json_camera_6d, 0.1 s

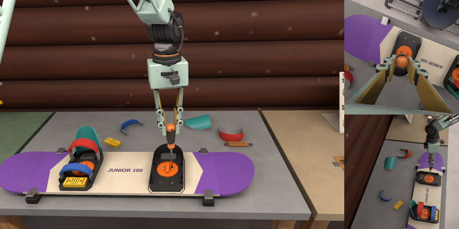R -7 45 857, 4 89 46, -98 11 -14, 32. Camera 717, -3 -86 -51
{"arm": {"position": [-0.007, 0.045, 0.857], "rotation": [0.174, 0.448, -0.877, -0.984, 0.113, -0.137], "gripper": 0.032}}

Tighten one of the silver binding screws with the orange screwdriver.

{"arm": {"position": [-0.006, 0.045, 0.858], "rotation": [-0.207, 0.449, -0.869, -0.978, -0.086, 0.188], "gripper": 0.017}}
